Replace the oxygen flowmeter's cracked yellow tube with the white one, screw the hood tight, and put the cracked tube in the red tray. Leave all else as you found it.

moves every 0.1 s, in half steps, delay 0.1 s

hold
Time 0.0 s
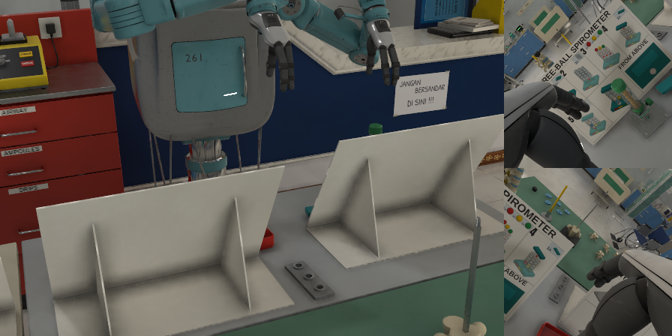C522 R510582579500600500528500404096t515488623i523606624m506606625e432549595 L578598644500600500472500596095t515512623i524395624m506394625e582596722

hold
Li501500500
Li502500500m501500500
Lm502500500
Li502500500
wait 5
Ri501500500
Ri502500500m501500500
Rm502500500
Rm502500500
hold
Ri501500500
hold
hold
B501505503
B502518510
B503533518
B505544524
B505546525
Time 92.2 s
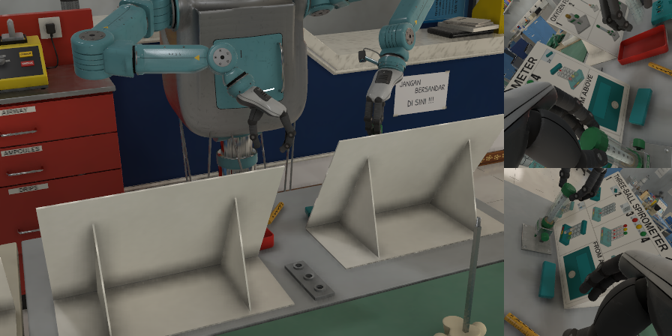C522 R506623589500600500594500465048t515515624i524578626m507578625e410569594 L570621606500600500545500589022t514472624i523434625m504435624e612537683

L498500499500562500500t506461481i497523491m501517492
L498500499500570500500t506458480i497524491m501518492
L497498501500578500500t505462483i497522492m502516493
L497498501500592500500t505458480i497524491m501518492
L497500501500606500500t505458479e465530429
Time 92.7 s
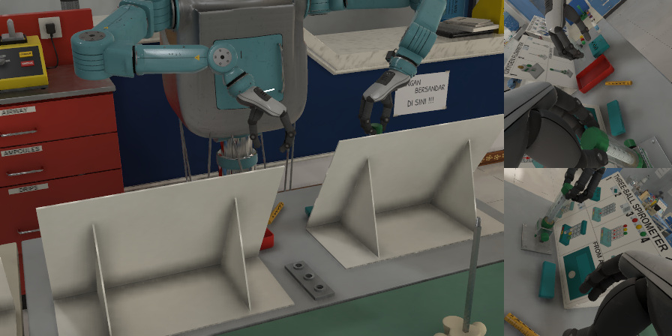C522 R506623589500600500594500465048t515515624i524578626m507578625e410570594 L570621606500600500588500547022t515472624i523434625m505435625e614551681

L497500501500614500500
L497498501501614498500
L497498501501614498500e431508412
L499500504499616497500
L500498504499616497500e427500427
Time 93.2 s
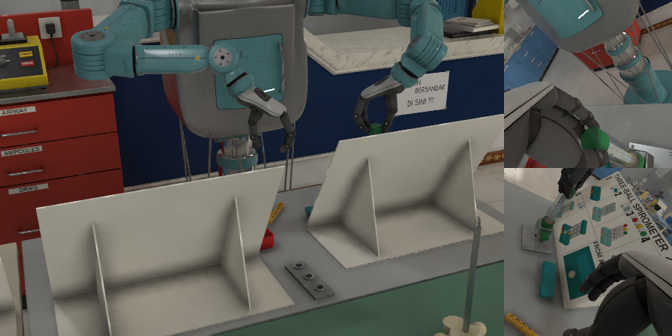C522 R506623588500600500594500465048t515515624i524578626m507578625e410570594 L569621606499600500587501451022t518472624i523434626m504437624e601558660

L500498504501604498500
L503498503501566496500t497458479i497525490m501514493
hold
Lt490459480i498526490
Lt488460480
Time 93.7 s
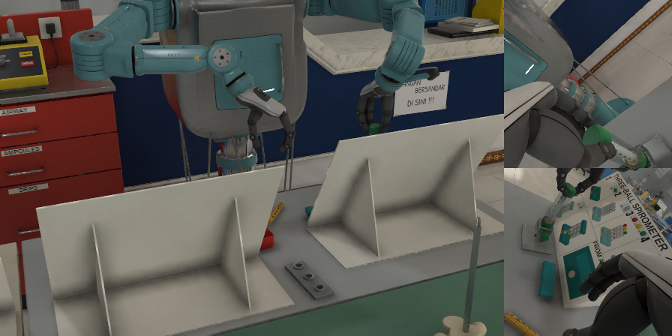C522 R506623588500600500594500465048t515515624i524578626m507578625e410570594 L568621606498600500546501411019t527471624i521433626m504440624e589558649

hold
Rt500499501i499502501m499499500 Lt487459480
Rt500493501i498510501m498488495 Lt486459480
Rt500483501i495519500m498474479 Lt485459479
Rt500477499i494523498m500468463
Rt500479498i494518497m501477457
Ri495510498m501490473
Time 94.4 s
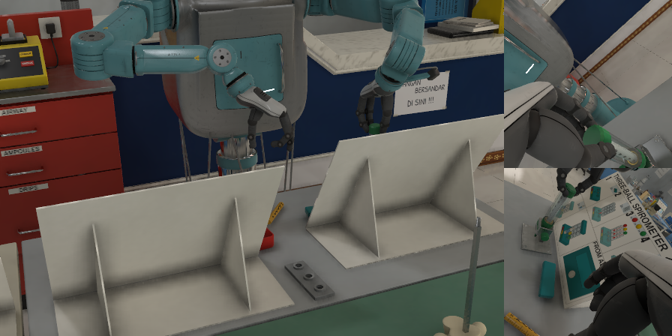C522 R506623588500600500594500465059t515500625i520596626m505553606e410570594 L568621606499600500546500411019t526471624i522433626m504440624e589558649

hold
Rm500500494
Ri500499500 Lt486460480i498525490
Rt500506501i500496501 Lt493480493i500512496m501505497
Rt500511501i500491501 Lt500501500i501500500m500499500
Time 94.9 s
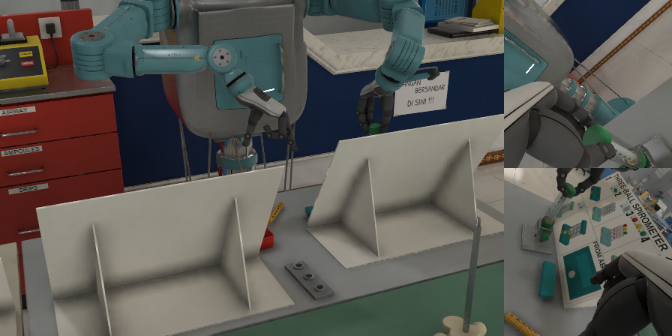C522 R506623588500600500594500465071t515488623i515604624m506544576e410570594 L568621606499600500546501411019t526471624i522433626m504440624e589558649

Rt500512501i500489500 Li501499500
Rt500511499 Lt499502500i500499500m500498500
R500514500t500511493i500497498 Lt499501500i499498500m500498500
R500538500t500513486i500495491 L506500502t500502500i499496500m500497500
R500566500t500512484i500490483 L506488502t495508500i500491500m501489500
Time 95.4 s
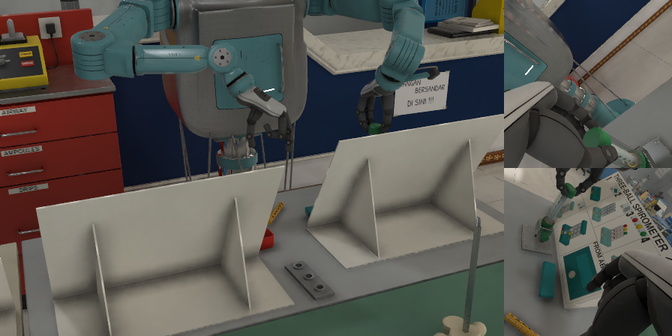C522 R506623589500600500594500465049t515502624i515589626m506544574e410570594 L569620606499600500545501411024t527474624i522432626m504438624e589558649

R500590500t501510488i501489483e508540507 L504468501t491514500i501487500m501480500e504476501
R499602502t501511494i501491489 L508446507500492500500t491515500i502485500m502478500e515462512
R498602499i501491497 L516434519500480500500t493510500i502491500m502487501
R498586499t500506498i501492498m500500499 L531442536500462500500i501497500m501496501
R499564502t500500499i500498500m501500500 L545464551500446500500
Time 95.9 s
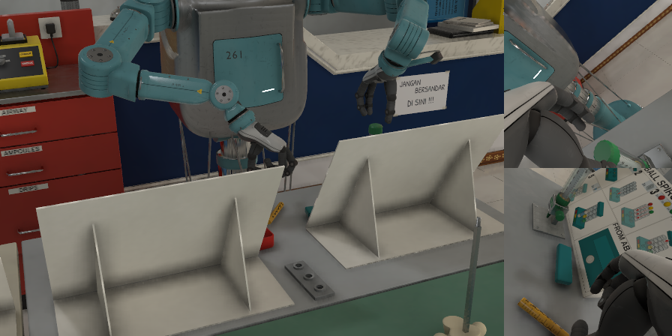C522 R506643589500600500594500465025t516520607i516576608m506544574e412581597 L570612608500600500548500413056t518488624i523416626m505417625e593552652

R500538500t501500500i500498500m500500501 L554478559500438500500m500501500
Rm500500501 L554484561500436500500t499500500e573488605
R500502500t500501500i500498500 L550484560502438501500
Rt501509497i502490496m500500497 L545486556502442501500
Rt500501500i500499500m500500499 L537488544500454500500
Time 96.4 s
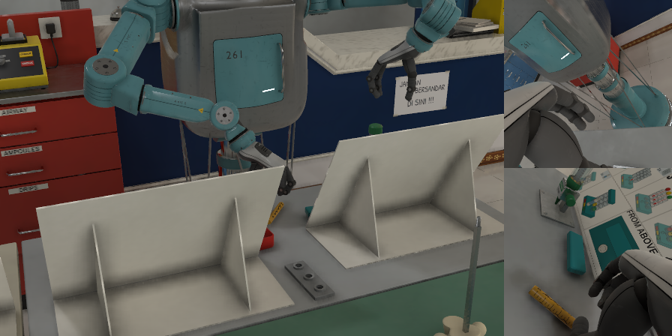C522 R506655589500600500594500465019t517523607i517570608m506544575e413586598 L582604621500600499585499447060t516491624i523415626m506416625e611548676

Ri500502500 L527492532500466500500
Ri499505502m500500502 L517496517502480501500
Rm500500501 L508498507
hold
hold
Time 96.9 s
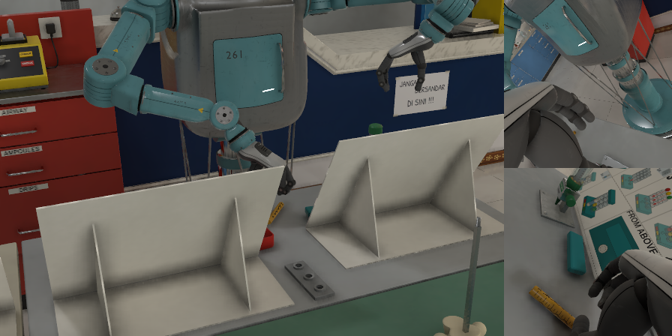C522 R505655589500600500594500465017t517525606i517569608m506544574e413586598 L589602631500600500597500477060t515491624i523415626m506416625e617549690

R502502501
R506514502
R509530505
R510540508
R509542505
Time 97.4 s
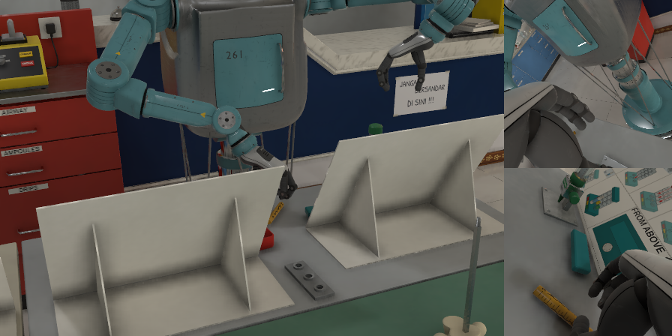C522 R507660589500600500594500465017t517524606i517569608m506544574e414588599 L589602631500600501597500477060t515491624i523415626m506416625e617549690

R505542504500502500500
R504538501
R502534501
R500528500
R500516500
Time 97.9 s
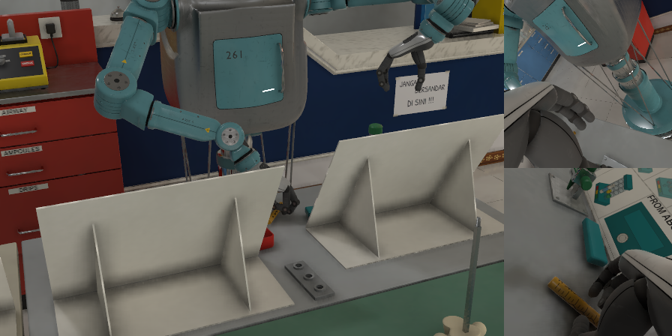C522 R508670590500600501593500464017t517524606i517569608m506544574e418594601 L589602631500600501597500477060t515491624i523415626m506416625e617549690

R500506500
hold
hold
Rt500505500i500495501
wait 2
Ri500495500
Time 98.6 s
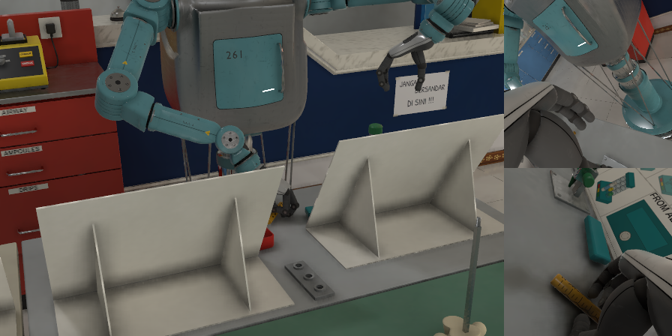C522 R508671590500600500593500464012t517527607i517566608m506543574e418595602 L589602631500600500597500477060t515491624i523415626m506416625e617549690

Rt500502500i500495500
Ri501495500
Rt500503500i500495500
Rt500503500i500495500
Rt500504500i500495500
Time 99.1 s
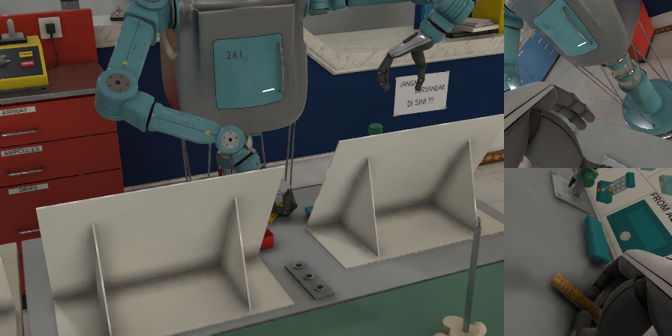C522 R508671590500600500593500464006t517531607i518559608m506543574e418595602 L589602631500600500597500477060t515491624i523415626m506416625e617549690

Rt500500499i500499500
Rt501501498i501498498m500500498
Rt501502498m500500497
R498496499t501504499i501497499m500500497
R500484500m500500497e499486491
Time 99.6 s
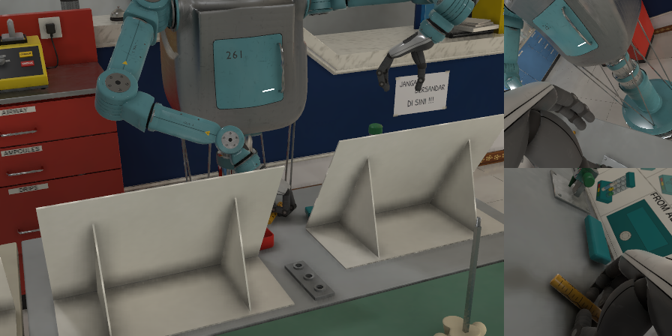C522 R508671590500600500593500464003t518532606i519558607m506544573e418595602 L589602631500600501597500477060t515491624i523415626m506416625e617549690

R501472498i500496499m500500497
R499462497m500500497
R497444497m500500497
R496424494
R496412494m500500497
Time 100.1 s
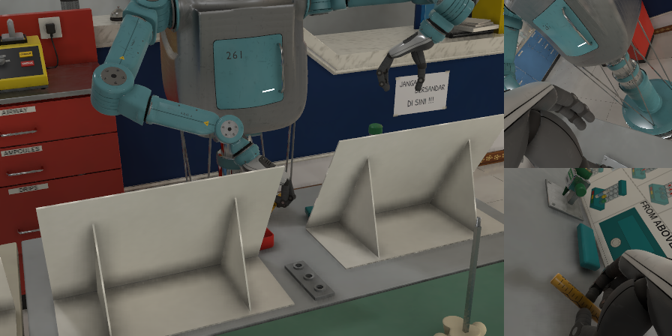C522 R507662590500600500593500464003t518533607i518558608m506544568e416590599 L589602631500600500597500477060t515491624i523415626m506416625e617549690

R494408493
R496420494
R497440497
R499462497e497474492
hold
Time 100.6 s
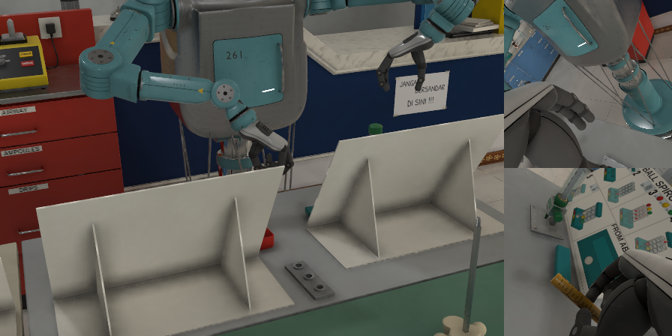C522 R506642588500600500593500464003t518533607i518558608m506544565e412580596 L589602631500600500597500477060t515491624i523415626m506416625e617549690

R500496500
hold
hold
R482496485500502500500
R463494469500504500500
